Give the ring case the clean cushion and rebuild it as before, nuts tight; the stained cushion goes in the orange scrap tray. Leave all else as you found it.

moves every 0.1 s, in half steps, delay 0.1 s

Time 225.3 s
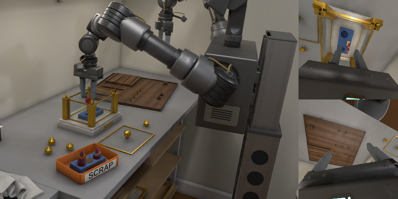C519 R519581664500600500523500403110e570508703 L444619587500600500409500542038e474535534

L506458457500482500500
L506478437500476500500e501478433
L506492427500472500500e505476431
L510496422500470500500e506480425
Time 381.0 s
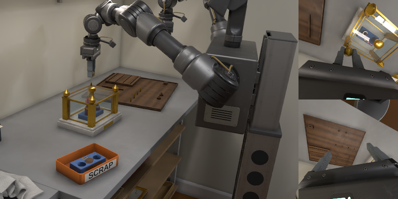C519 R519581664500600500523500403110e570508703 L443606612500600500488500401024e489536566

hold
hold
hold
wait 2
L500522498
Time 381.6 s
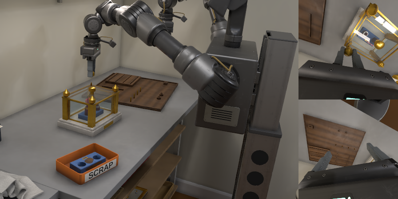C519 R519581664500600500523500403110e570508703 L443606612500600500488500401024e489536566

L500540498
L500540498
L500528500
L500520500
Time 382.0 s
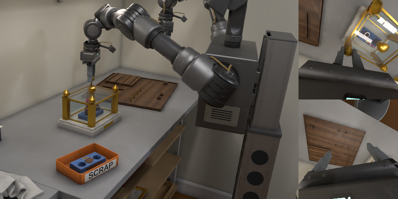C519 R519581664500600500523500403110e570508703 L443612611500600500488500401024e486539564

L502516500
L500510500
hold
hold
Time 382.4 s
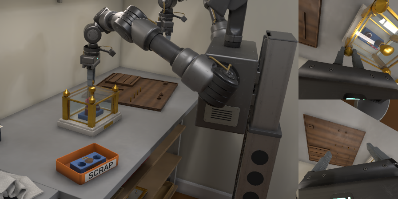C519 R519581664500600500523500403110e570508703 L443615612500600500488500401023e485540563

hold
L500502498500544500500
L500502498500588500500
L500502498500604500500
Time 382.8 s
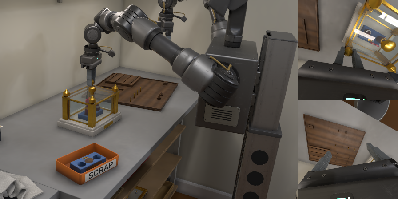C519 R519581664500600500523500403110e570508703 L443615612500600500458500409023e485539563

L500502498500606500500
L500502498498606500500
L499502496498608500500e506490499
L499502496500606500500e500498498
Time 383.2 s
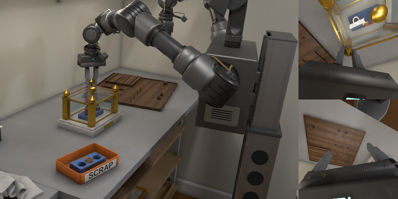C519 R519581664500600500523500403110e570508703 L443615612500600500410500457023e486536562

L499502496500606500500e498502500
L497502496500606502500
L497502496500604502500e500496500
L497502496498604500500e500504502
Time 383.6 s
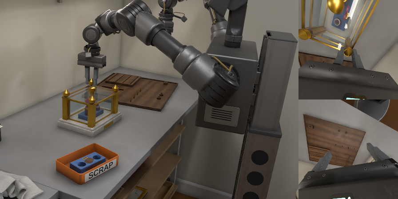C519 R520581664500600500523500403110e570509703 L444615612500600500406500534023e487535562

L497502496498608500500e500502502
L497502496500608502500e498500500
L496502497500606502500e498502500
L496502497500604502500e498502502
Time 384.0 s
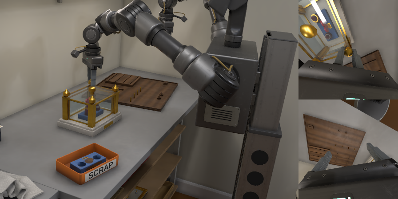C519 R520581664500600500523500403110e570509703 L444615612500600500467500594023e487535562

L496502499500606502500e500500500
L496502499500608502500e500500500
L496502499500606502500e498500500
L496502499500606500500e500500500
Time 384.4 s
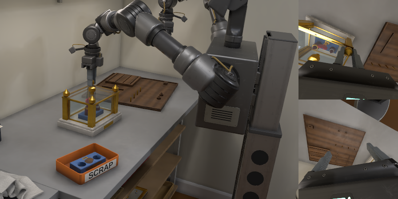C519 R519581664500600500523500403110e570509703 L444616612500600500534500594023e487535562

L496502499500608500500e500500500
L496502499500606502500e500498500
L496502501500606502500e498500500
L496502501500606500500e500500500
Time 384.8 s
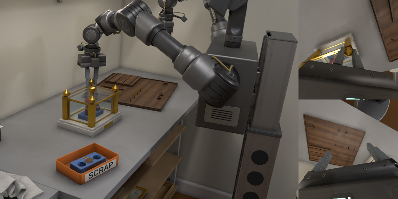C519 R519581664500600500523500403110e570508703 L444616611500600500595500533023e487535562

L498502500500608500500e500500500
L498502500500606502500e500500498
L498502500500606500500e500502498
L498502500500606500500e500502500
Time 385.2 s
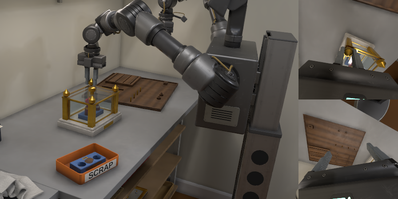C519 R519581664500600500523500403110e570509703 L443616611500600500590500456023e487535562

L498502500500600500500
L500502500500562500500
L500502500500524500500
hold
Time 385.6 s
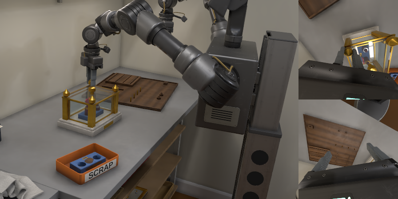C519 R519581664500600500523500403110e570509703 L443616612500600500559500419023e487534562

hold
L500500500500500500500
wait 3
L500500500500492500510
L500502500500478500500
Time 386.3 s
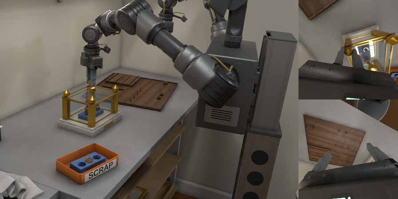C519 R519581664500600500523500403110e570509703 L443616612500600500558500419023e488533562

L500502500500444500500
L500500500500410500500
L500500500500392500500
L500500500500390500500
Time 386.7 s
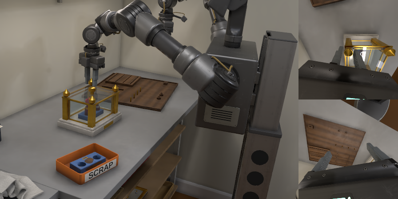C519 R519581664500600500523500403110e570509703 L443616612500600500585500447033e486536562

L500500498500390500500
L500500498500390500500e494514501
L500500500500390500500e498506500
L500500500500392502500e500500500
